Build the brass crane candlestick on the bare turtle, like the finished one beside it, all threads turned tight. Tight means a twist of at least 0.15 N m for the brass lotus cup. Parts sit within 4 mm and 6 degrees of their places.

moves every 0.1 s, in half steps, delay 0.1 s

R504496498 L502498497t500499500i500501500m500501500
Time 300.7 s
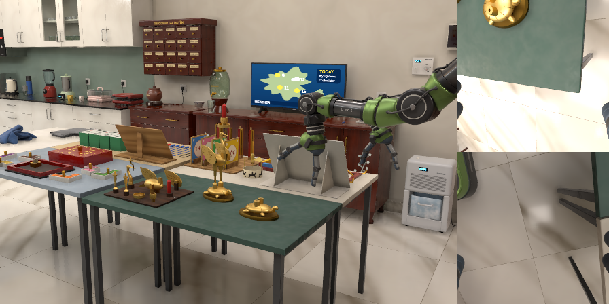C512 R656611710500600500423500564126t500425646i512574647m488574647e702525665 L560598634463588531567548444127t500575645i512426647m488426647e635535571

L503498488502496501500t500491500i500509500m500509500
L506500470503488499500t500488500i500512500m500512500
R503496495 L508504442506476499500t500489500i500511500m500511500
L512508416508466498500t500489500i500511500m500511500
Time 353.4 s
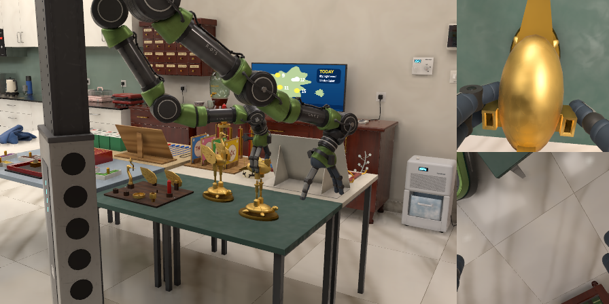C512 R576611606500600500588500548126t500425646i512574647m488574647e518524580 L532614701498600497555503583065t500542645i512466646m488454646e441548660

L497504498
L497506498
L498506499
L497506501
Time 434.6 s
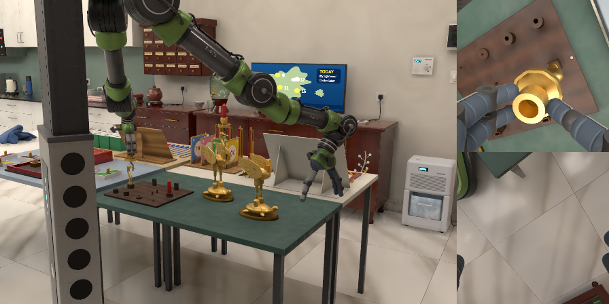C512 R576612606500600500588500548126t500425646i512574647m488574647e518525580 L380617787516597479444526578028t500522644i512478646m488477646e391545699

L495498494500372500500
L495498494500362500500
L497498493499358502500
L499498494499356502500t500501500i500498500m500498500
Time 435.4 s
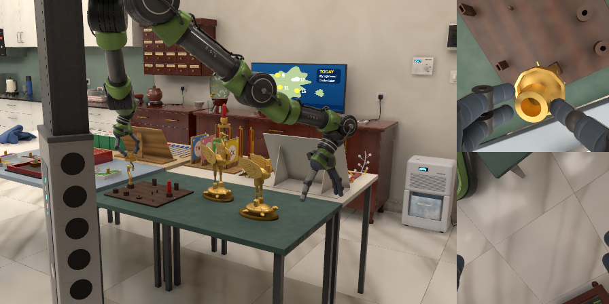C512 R576612606500600500588500548126t500425646i512574647m488574647e518525580 L380617786522597514418526449033t500524644i512475646m488475647e392543703

L502498494500358500500
L503496495500356500500
L502496497500356500500t500501500
L503498495500356500500
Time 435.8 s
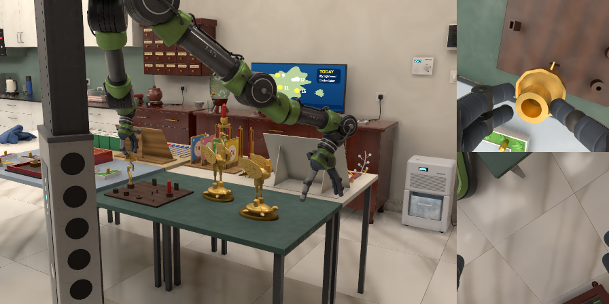C512 R576612606500600500588500548126t500425646i512574647m488574647e518525580 L381617786502596526491526404033t500525644i512475646m488475647e391542704

L502498497498358499500
L504498498498358499500
L503496499498358499500
L503498499500356500500
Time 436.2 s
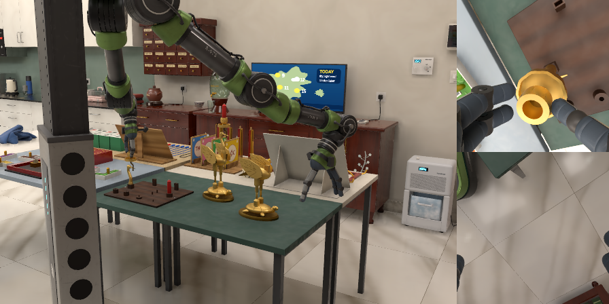C512 R576612606500600500588500548126t500425646i512574647m488574647e518525580 L381617786482597519564526428034t500525644i512475646m488475647e390541704

L503498499500356500500
L502498501501356498500
L500496500501356498500
L499496502501356498500t500500501
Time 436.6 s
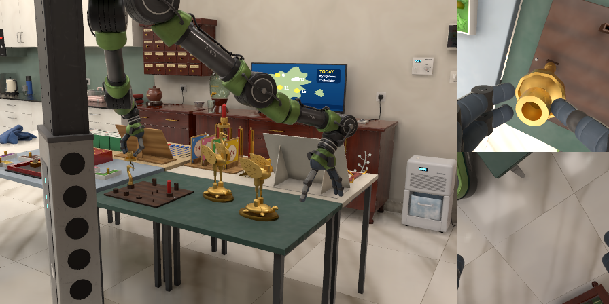C512 R576612606500600500588500548126t500425646i512574647m488574647e518525580 L381617786474597500597526498034t500525644i512475646m488475647e390543703

L499496502501356498500t500501501i500499500
L497498501500358500500
L497498501500358500500t500501500
L497498501502358501500t500501500
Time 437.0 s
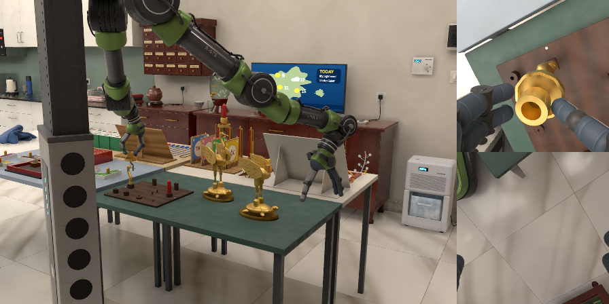C512 R576612606500600500588500548126t500425646i512574647m488574647e518525580 L381617787482596480567527569035t500526645i512474646m488475647e390544701

L497498501503366499500m500499500
L497498501503384499500
L498498499503414499500
L498498499502450501500
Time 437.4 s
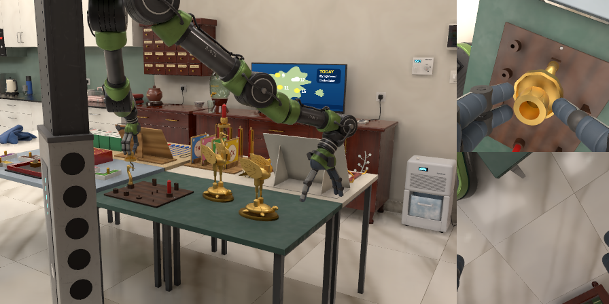C512 R576612606500600500588500548126t500425646i512574647m488574647e518525580 L381617787497597475513526596036t500527645i512474646m488474647e391545699

hold
hold
hold
hold
L501498496500506500500t500492500i500508500m500508500
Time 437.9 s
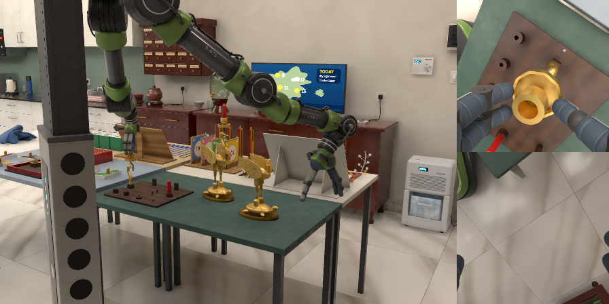C512 R576612606500600500588500548126t500425646i512574647m488574647e518525580 L381617787498597475508526596036t500527645i512474646m488474647e391545699

L501498496500514500500t500489500i500511500m500512500
L502498497500536500500t500498500i500501500m500502500
L502498497500560500500t500491496i500507497m500508497
L503498495498592499500t500481491i500515494m500515494
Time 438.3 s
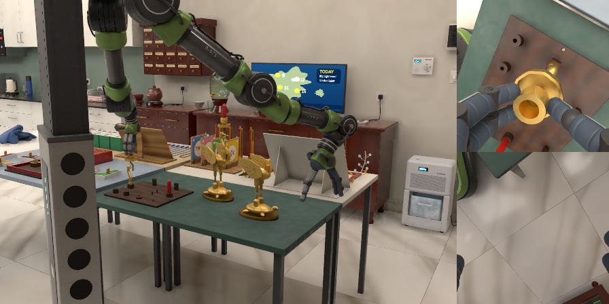C512 R576612606500600500588500548126t500425646i512574647m488574647e518525580 L381617787493597475524526594024t500521645i512479646m488480647e391545699

L503498495498618499500t500475488i500521492m500520492
L503496495501634498500
L502496494501642498500m500520492
L502496494501644498500
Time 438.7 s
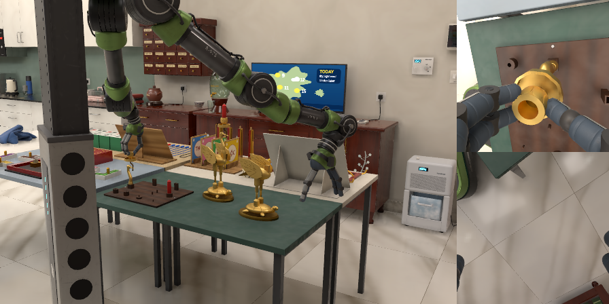C512 R576612607500600500588500548126t500425646i512574647m488574647e518525580 L381617786477597487584526547021t500518644i512481646m488481646e390544700

L500496493500644500500
L500496493500644500500
L500496493500642500500
L499496494498642499500
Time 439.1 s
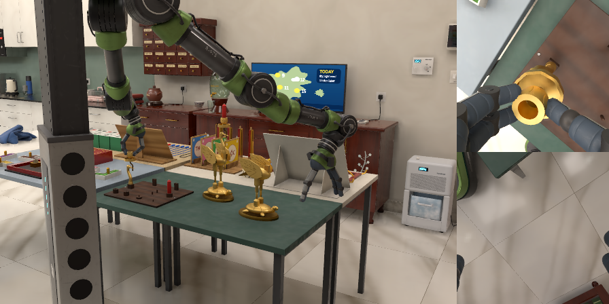C512 R576612606500600500588500548126t500425646i512574647m488574647e518525580 L381617786475596508592526470021t500518643i512481646m488481646e390543702

L497496493498638499500
L497496493498614499500
L499496494500586500500
L499496497500564500500
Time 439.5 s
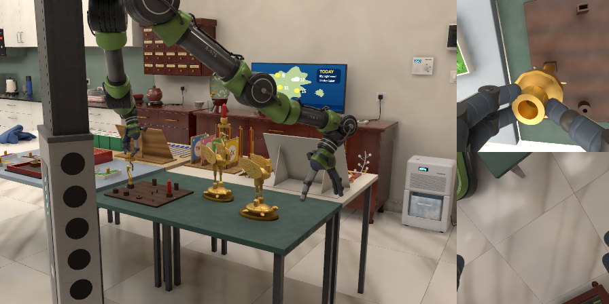C512 R576612606500600500588500548126t500425646i512574647m488574647e518525580 L381617786484597520560525424021t500518643i512481646m488481646e390542704

L499496497500556500500
L498496496500554500500
L498496496502552501500
L498496496502552501500
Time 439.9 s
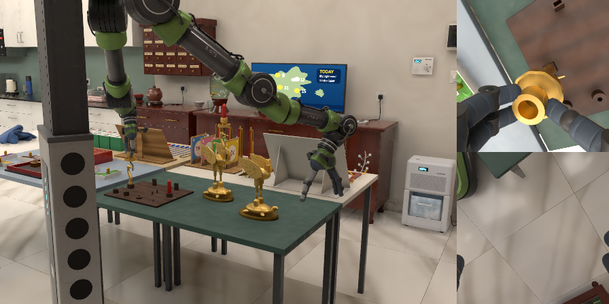C512 R576612607500600500588500548126t500425646i512574647m488574647e518525580 L381617786492597524533525409021t500518643i512481646m488481646e390542704

L498496496502552501500
L497496498500552500500
L497496498500552500500
L497496498500552500500
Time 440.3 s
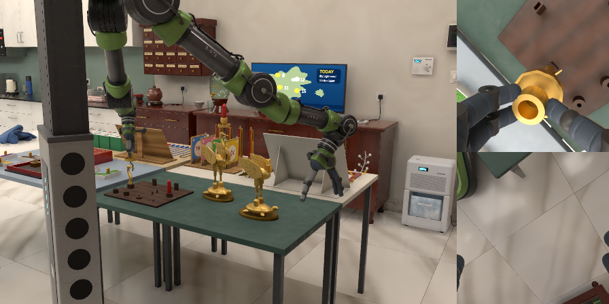C512 R576612606500600500588500548126t500425646i512574647m488574647e518525580 L381617786499597525505525403021t500518643i512481646m488481646e390541704

L497496498502552501500
L498496496502552501500
L499496497502552501500
L499496497500552500500
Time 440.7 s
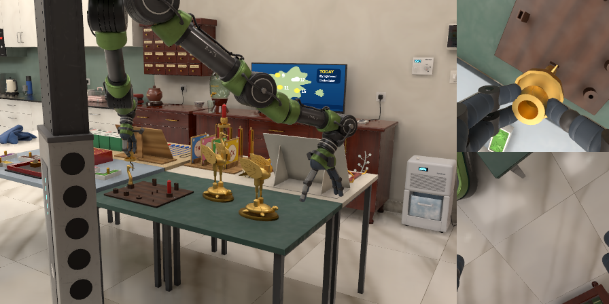C512 R576612606500600500588500548126t500425646i512574647m488574647e518525580 L381617786507597525473526407021t500518643i512481646m488481646e391542704

L498496499500552500500
L496496499500552500500
L497496498502552501500
L497496498502552501500t500478491i500520492
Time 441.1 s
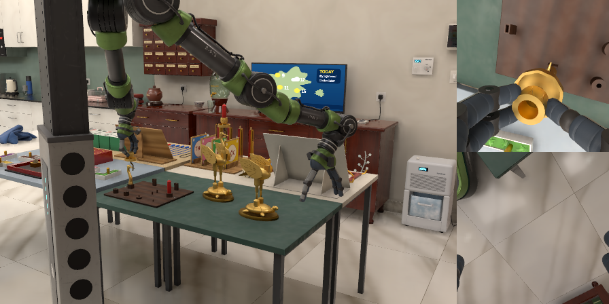C512 R576612607500600500588500548126t500425646i512574647m488574647e518525580 L380618786514597521447525419021t500518643i512481646m488481646e391542704

L498496499502550501500
L498494499500542500500
L498496499500530500500
L498496499500522500500
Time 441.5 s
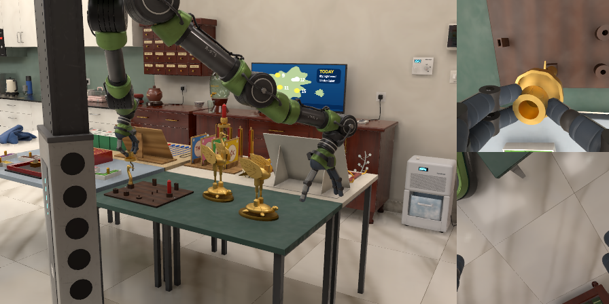C512 R576612606500600500588500548126t500425646i512574647m488574647e518525580 L380617786518597517430525433021t500519644i512482646m488482646e391542703

L499498497500498500500
hold
hold
hold
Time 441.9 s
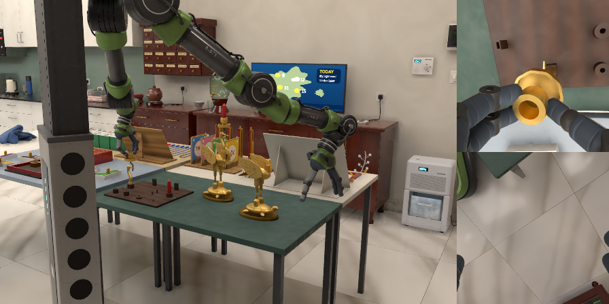C512 R576612606500600500588500548126t500425646i512574647m488574647e518525580 L380617786518597517432525431021t500519644i512482646m488482646e391542704

hold
L499498497501508498500
L499496497500516500500
L498496499500522500500
L498496499502524501500
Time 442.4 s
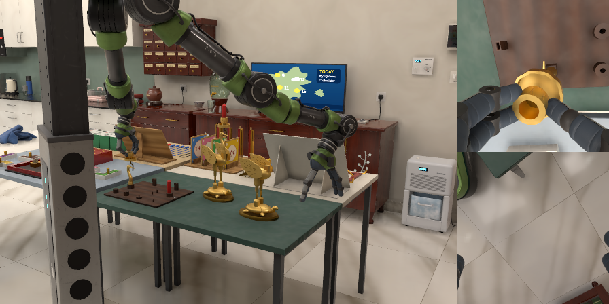C512 R576612606500600500588500548126t500425646i512574647m488574647e518525580 L380617785519597516429525434021t500519644i512482646m488482646e391542704

L498498499503526499500
L499498497500496500500
hold
hold
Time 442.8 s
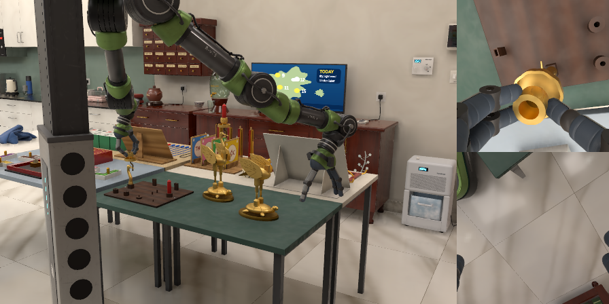C512 R576612606500600500588500548126t500425646i512574647m488574647e518525580 L380617785520597515424525439021t500519644i512482646m488482646e391542704

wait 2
L499496497t500484494i500514495m500514495
Lt500495499i500504499m500504499
Lt500501500i500499500m500499500
L499496497t500502500i500498500m500498500
Lt500503500i500497500m500497500
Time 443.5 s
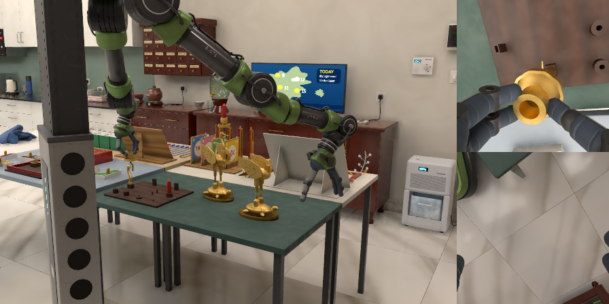C512 R576612606500600500588500548126t500425646i512574647m488574647e518525580 L380617786519597515427524437025t500522645i512480646m488480646e391542704

L499492494t500504500i500495500m500495500
L499476494t500509500i500491500m500491500
L502460494503498499500
L511452488508486498500
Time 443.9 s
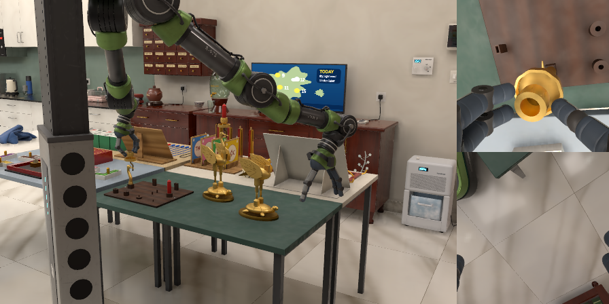C512 R576612606500600500588500548126t500425646i512574647m488574647e518525580 L380614785519597516427525437041t500529645i512472646m488472646e392543703

L523456477513474495500t500501501
L534476468517464492500t500500501
L543496466517460492500
L551518465515456493500
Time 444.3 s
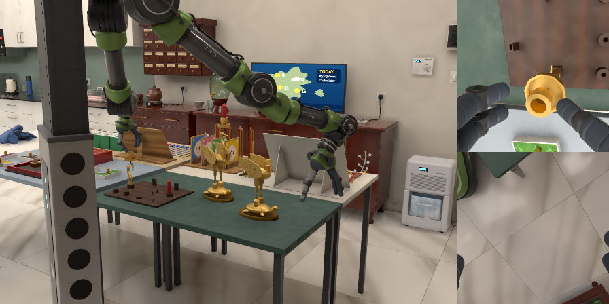C512 R576612606500600500588500548126t500425646i512574647m488574647e518525580 L386610781518594529442534426044t500531646i512470646m488470646e393549693

L556528468512456494500
L560534469508454491500
L560536469506454492500
L563536465501452491500
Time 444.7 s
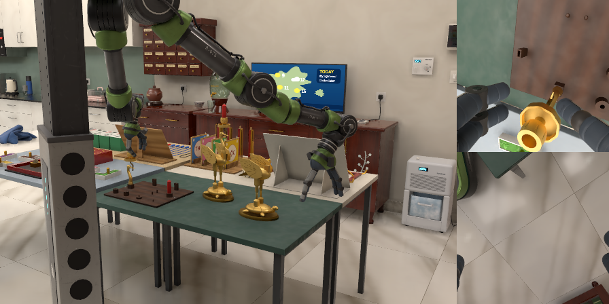C512 R576612606500600500588500548126t500425646i512574647m488574647e518525580 L394615777514592537461539416044t500531646i512470646m488470646e396553685

L563532465500452493500
L563530465497454493500
L564530466495454494500
L563528465490454493500
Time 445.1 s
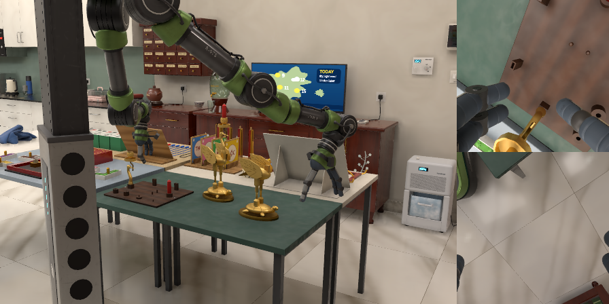C512 R576612606500600500588500548126t500425646i512574647m488574647e518525580 L405621772507592538487539409044t500531646i512470646m488470646e399556680

L563526465488454492500
L561522464487454494500
L559522463485454494500
L558518462483456493500
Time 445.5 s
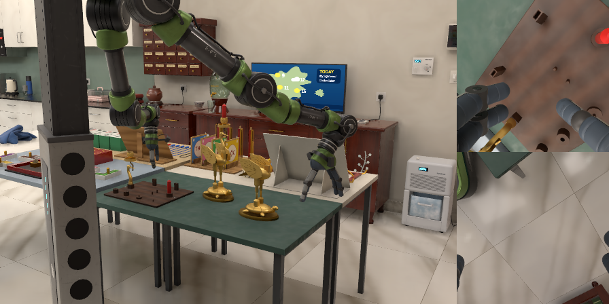C512 R576612606500600500588500548126t500425646i512574647m488574647e518525580 L416626765499595531516531406044t500531646i512470646m488470646e402556679

L558518462480458494500
L555516462480458494500
L553518461477458494500
L550520462476460493500
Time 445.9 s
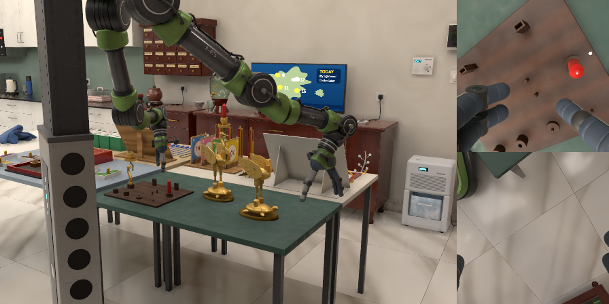C512 R576612606500600500588500548126t500425646i512574647m488574647e518526580 L425629758496598519540519410044t500531646i512470646m488470646e404555680

L548524462475464495500
L536530469479472495500
L526532477485480497500
L513524487492488497500
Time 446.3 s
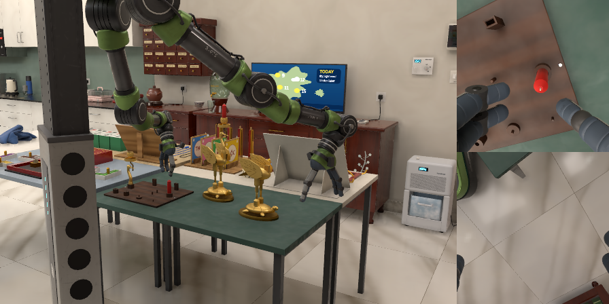C512 R576612606500600500588500548126t500425646i512574647m488574647e518526580 L431633754495600507553509416044t500531646i512470646m488470646e406554683

hold
L501502496
hold
hold
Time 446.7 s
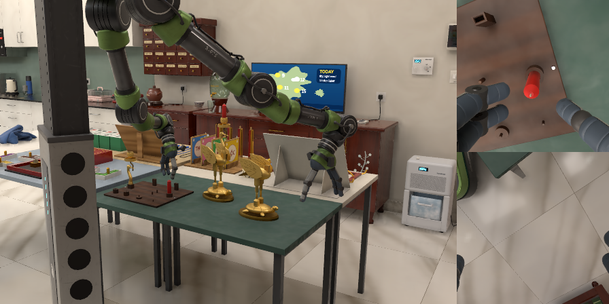C512 R576612606500600500588500548126t500425646i512574647m488574647e518526580 L432635753496600506555507417044t500531646i512470646m488470646e406554683

hold
hold
hold
L498500499
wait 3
L500518500t500496500i500503500m500504500
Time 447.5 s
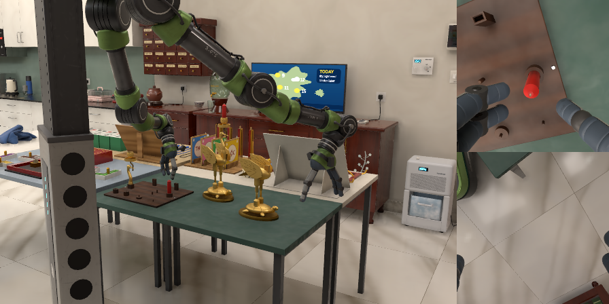C512 R576612606500600500588500548126t500425646i512574647m488574647e518526580 L432635753496600506555507417044t500531646i512470646m488470646e406554683

L500540500498500499500t500495500i500504500m500505500
L500558500t500495500i500504500
L500562500t500495500i500504500m500505500
L498558499t500495500i500504500m500505500
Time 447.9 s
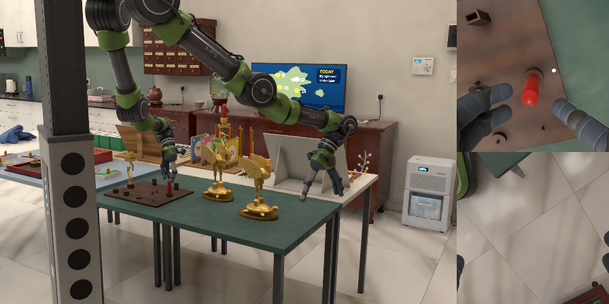C512 R576612606500600500588500548126t500425646i512574647m488574647e518526580 L432643753496600505555506417034t500525646i512475646m488475646e407552688

L499548497t500495500i500504500m500505500
L498530496t500495500i500504500m500505500
L499514497t500495500i500504500m500505500
Lt500495500i500504500m500505500
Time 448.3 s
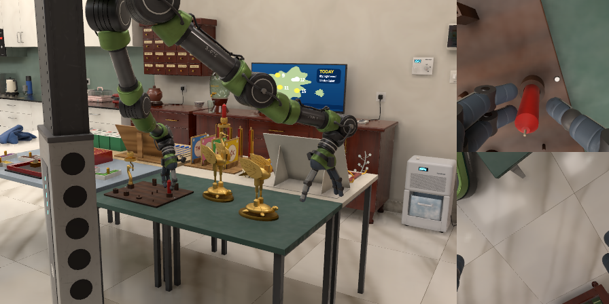C512 R576612607500600500588500548126t500425646i512574647m488574647e518526580 L432650753496600505555506417024t500520646i512479646m488480646e408549692

Lt500495500i500504500m500505500
Lt500495500i500504500m500505500
Lt500495500i500504500m500505500
Lt500495500i500504501m500505500
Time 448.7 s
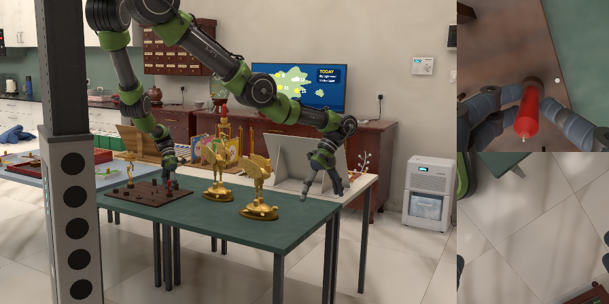C512 R576612606500600500588500548126t500425646i512574647m488574647e518526580 L432650753496600505555506417013t500514646i512483646m488485647e408549692

Lt500500499i500504501m500499500
Lt500501499i500505500m500499499
Lt500496499i500502499m500504499
Lt500490497i500504498m500508498
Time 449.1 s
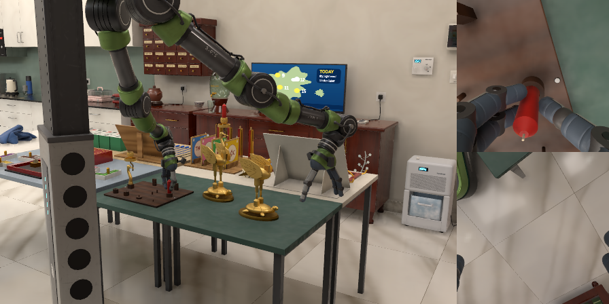C512 R576612606500600500588500548126t500425646i512574647m488574647e518526580 L432650753496600505555506417011t500514646i512487647m488486647e408549692

Lt500487495i500506497m500510497
Li500507497
hold
Lt500490496
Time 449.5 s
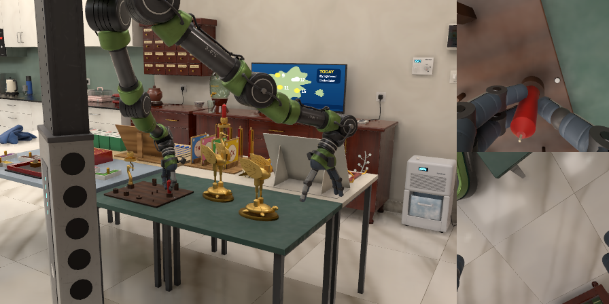C512 R576612606500600500588500548126t500425646i512574647m488574647e518526580 L432650753496600505555506417008t500511645i512487646m488486647e408549692

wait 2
L499480497
L498460499
L492436504500494500500
L481418514500488500500
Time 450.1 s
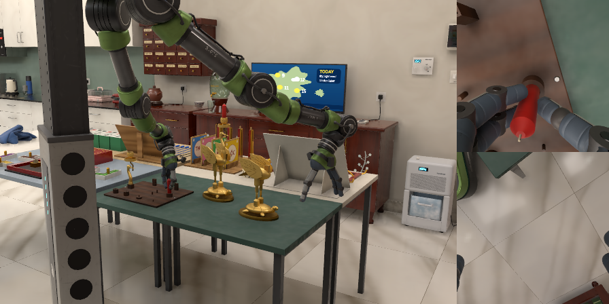C512 R576612607500600500588500548126t500425646i512574647m488574647e518526580 L432647753496600505555506417008t500511645i512487646m488486647e407551689

L464404528503476499500
L446396543503468499500t500489496i500508497m500511496
L435394552503460499500t500488495i500509496m500512495
L428396559503456499500t500487494i500510496m500513494
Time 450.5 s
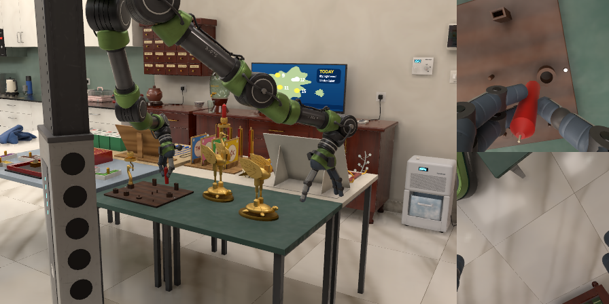C512 R576612606500600500588500548126t500425646i512574647m488574647e518526580 L425629760496600506568507427008t500511645i512487646m488487647e403553686

L422402560503454499500
L418408560503454499500t500489495i500508497m500511496
L413412559503454499500t500491497i500507498m500510497
L409416561503454499500
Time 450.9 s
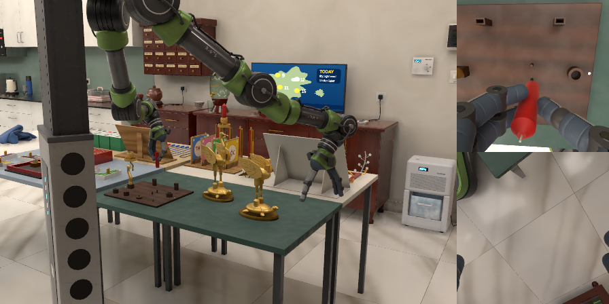C512 R576612606500600500588500548126t500425646i512574647m488574647e518525580 L412614771495600506585507448008t500511645i512487646m488487647e398551690

L400422560500456500500m500510496
L393432557498458499500
L386450550496462499500
L386468543496466499500
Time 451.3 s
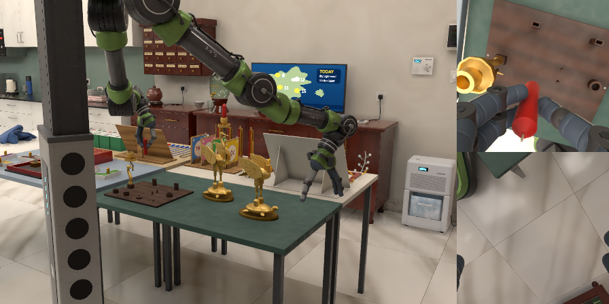C512 R576612606500600500588500548126t500425646i512574647m488574647e518525580 L397603780494600504594507467008t500512646i512487647m488487647e391546698

L406490530496476502500
L433506520497484501500
L464512509499492502500
hold
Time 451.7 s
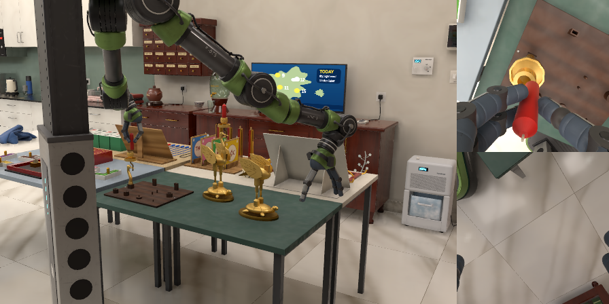C512 R576612606500600500588500548126t500425646i512574647m488574647e518525580 L382602786494600501598506481008t500512646i512487647m488487647e386541704

hold
hold
hold
hold
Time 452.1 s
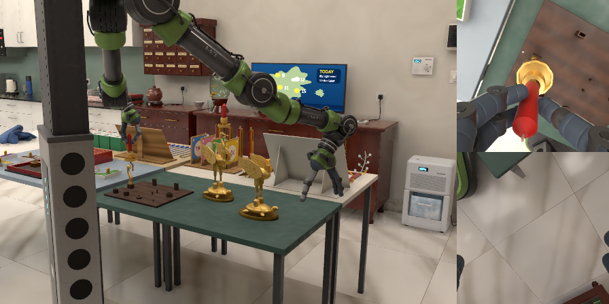C512 R576612606500600500588500548126t500425646i512574647m488574647e518525580 L381603786493600501598507481008t500512646i512487647m488487647e385541704

L499498497
L501502496
L501504496
L501506496
L501506496
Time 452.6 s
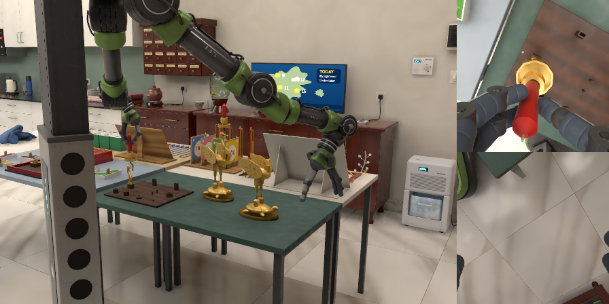C512 R576612606500600500588500548126t500425646i512574647m488574647e518525580 L382604786493600501598507482008t500512646i512487647m488487647e385541704

L501506496
L499508497
L499508497
L499510497
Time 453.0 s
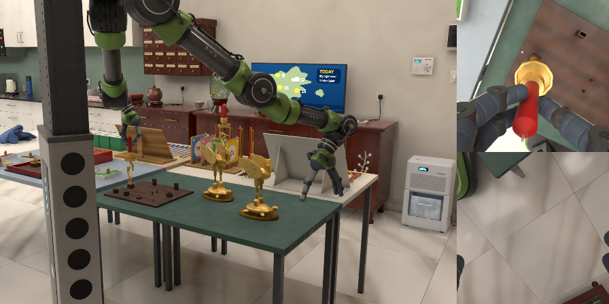C512 R576612606500600500588500548126t500425646i512574647m488574647e518525580 L382605786493600501598507481008t500512646i512487647m488487647e386541704

L499510497
L499510497
L499510497
L499510497
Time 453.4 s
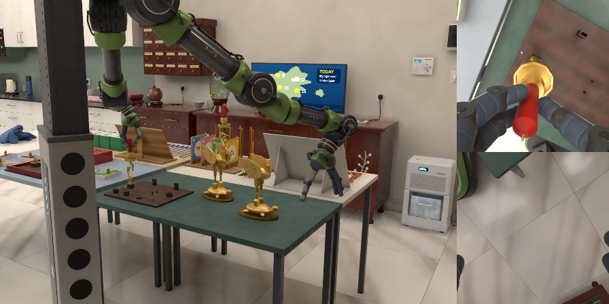C512 R576612606500600500588500548126t500425646i512574647m488574647e518525580 L382607786493600501598507481008t500512646i512487647m488487647e385541704

L499510497
L499510497
L499510497
L499508497
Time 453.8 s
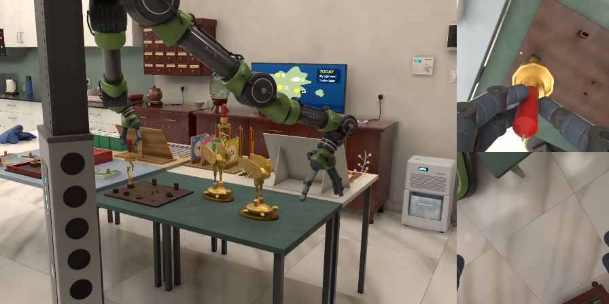C512 R576612606500600500588500548126t500425646i512574647m488574647e518525580 L382609786493600501598507482008t500512646i512487647m488487647e385540705

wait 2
Lt500489495i500507497m500511495
Lt500488495i500508497m500512495
Lt500486494i500509496m500513494
Lt500492497i500506498m500509497
Lt500497499i500502499m500503499
L498498496t500501500i500499500m500499500
Lt500502500i500498500m500498500
Lt500503500i500497500m500497500
